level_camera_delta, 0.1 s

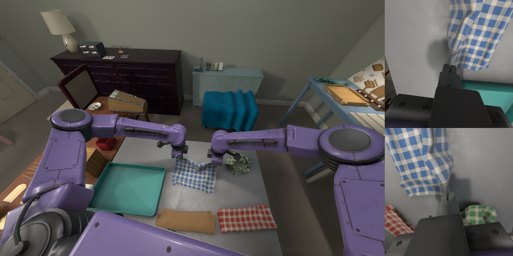R 120 643 313, 0 100 0, 18 0 98, 2. L -68 643 348, 0 100 0, -18 0 -98, 2. Base. Camera 729, 0 75 66, 100 0 0

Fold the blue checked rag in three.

R497467486499499500498 L497467484500499500498
